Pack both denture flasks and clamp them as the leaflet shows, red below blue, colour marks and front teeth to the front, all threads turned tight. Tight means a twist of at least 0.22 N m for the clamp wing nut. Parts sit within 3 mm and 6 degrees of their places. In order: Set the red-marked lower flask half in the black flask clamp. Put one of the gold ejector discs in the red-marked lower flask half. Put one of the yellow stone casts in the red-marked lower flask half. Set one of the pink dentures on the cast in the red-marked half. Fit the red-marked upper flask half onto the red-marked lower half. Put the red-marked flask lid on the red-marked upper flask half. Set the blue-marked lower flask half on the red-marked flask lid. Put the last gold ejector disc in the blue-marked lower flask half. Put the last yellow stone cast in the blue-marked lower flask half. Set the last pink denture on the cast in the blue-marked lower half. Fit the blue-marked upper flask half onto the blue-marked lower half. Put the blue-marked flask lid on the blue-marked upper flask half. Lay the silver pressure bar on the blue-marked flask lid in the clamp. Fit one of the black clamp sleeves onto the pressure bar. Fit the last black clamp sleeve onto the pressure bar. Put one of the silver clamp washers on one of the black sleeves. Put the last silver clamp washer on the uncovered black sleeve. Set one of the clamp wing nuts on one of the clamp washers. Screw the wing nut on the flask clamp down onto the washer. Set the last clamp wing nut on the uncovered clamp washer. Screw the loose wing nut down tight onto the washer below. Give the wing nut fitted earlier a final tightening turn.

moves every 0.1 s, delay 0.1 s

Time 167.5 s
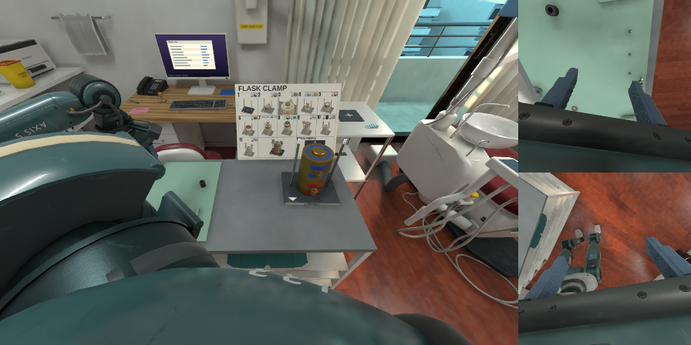C545 R616516247500600500574500433110e599484178 L422591341501600500469501405072e385544276 E542545

L419514507500492501500e501501484
L414514509500493501500e501501495
L417514502500493500500e500500501
L424514494500493501500
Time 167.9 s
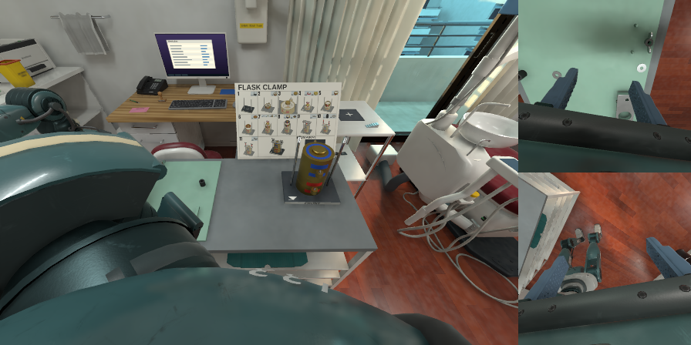C545 R616516247499600500574501433110e599484178 L388597342500600500480500402072e385545267 E542545

L431514488500493501500e500504502
L440513484501493501500e500506502
L449515479501492501500e500504499
L459518477500492501500e501507498
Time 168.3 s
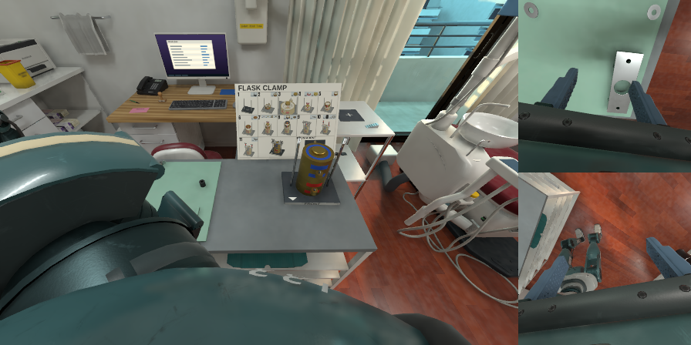C545 R616516247500600500574501433110e599484178 L358603337501600500490500400072e385546268 E542545

L471524477500494501500
L484529482500496501500
L496530488500497501500
L502522494
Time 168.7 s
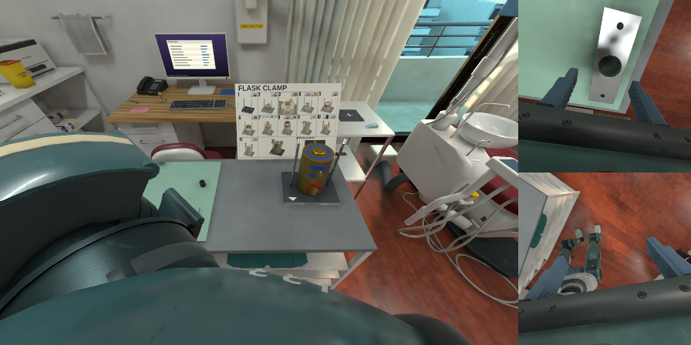C545 R616516247500600500574500433110e599484178 L344614327500600500500500400072e386550266 E542545

L502510498
hold
hold
L500510500
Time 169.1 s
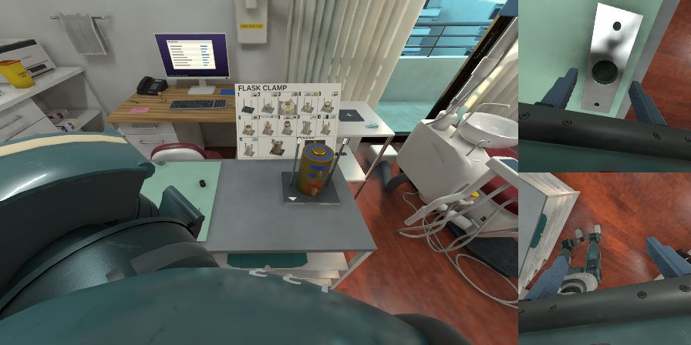C545 R616516247500600500574500433110e599484178 L345620326500600500501500400072e387552264 E542545

L501520500
L501520500e502513503
L500515500
L500508500
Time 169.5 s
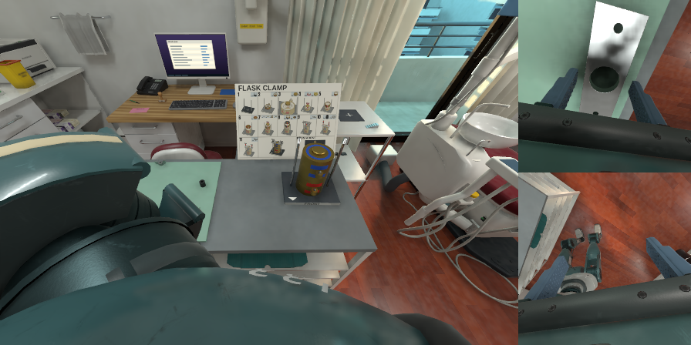C545 R616516247500600500574500433110e599484178 L345626326500600500501500400072e387556265 E542545

L500502500
hold
L500499500500500500476
hold
hold
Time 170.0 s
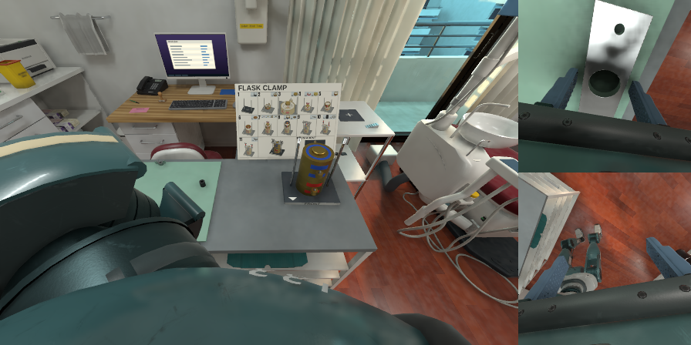C545 R616516247500600500574500433110e599484178 L345628326500600500501500400072e388557266 E542545

hold
hold
hold
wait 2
L500487500
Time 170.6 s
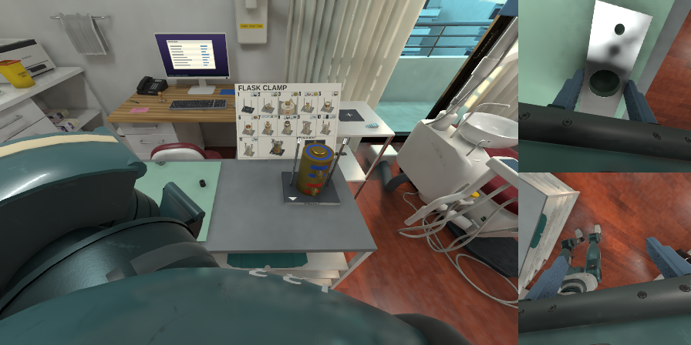C545 R616516247500600500574500433110e599484178 L345628326500600500501500400056e388557266 E542545

L499472501
L494453505
L492442510e495476508
L504447516
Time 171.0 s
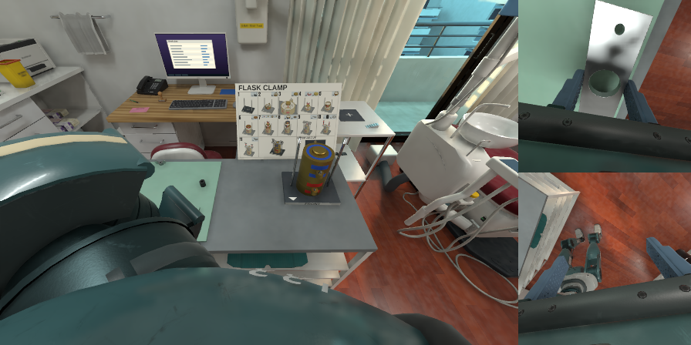C545 R616516247500600500574500433110e599484178 L344617326500600500501500400056e387551265 E542545

L520460521
L534472525
L544480525e499494504
L554484522e500499500
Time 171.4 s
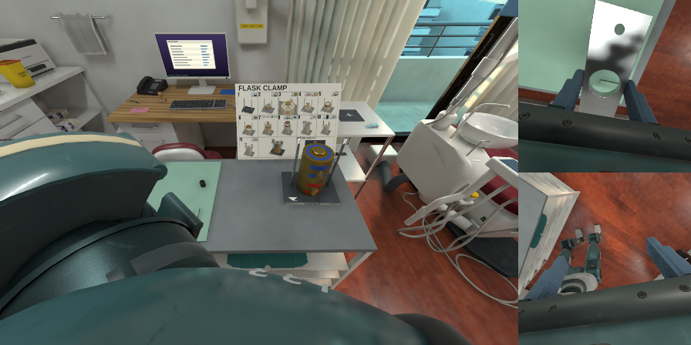C545 R616516247500600500574500433110e599484178 L351599335500600500501500400056e385543268 E542545

L562485518e500498499
L570485512500501499500e500498499
L578485506e500500501
L587485494e500500498
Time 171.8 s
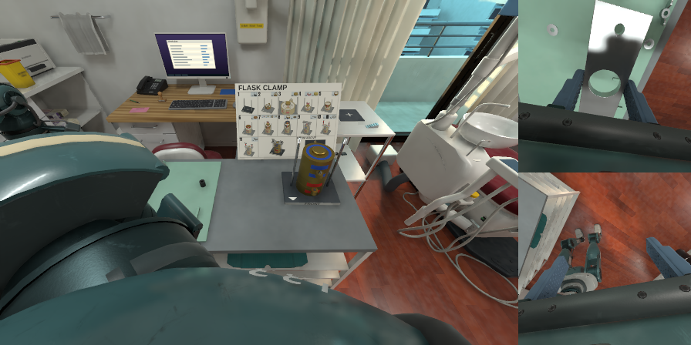C545 R616516247500600500574500433110e599484178 L377593343499600500501500400056e385542268 E542545

L592485486e499499501
L583485492e498499517
L570485504e498498535
L562486512500501499500e500496546
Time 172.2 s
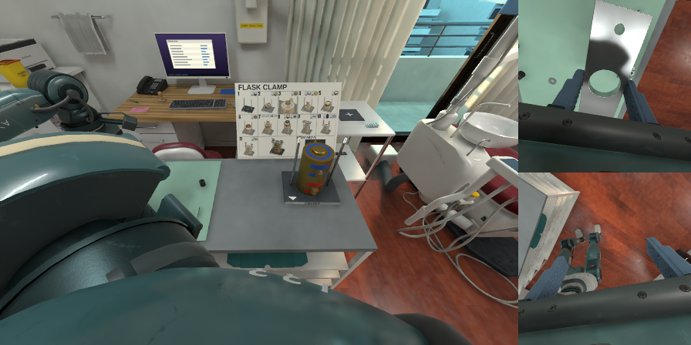C545 R616515247500600500574500433110e599484178 L414587340499600500500500400056e385542272 E542545

L562486514e504496554
L562484513e511495561
L562484513e516494563
L562485512e523495563
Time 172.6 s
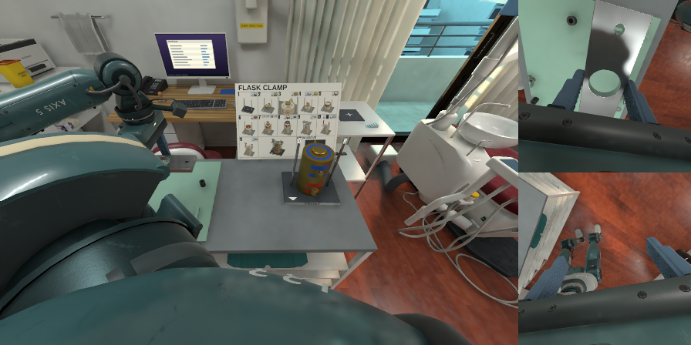C545 R616516247500600500574500433110e599484178 L441582345499600500500500400056e387539295 E542545

L562485512e531496563
L562484513
L561485513500501499500
L561485512
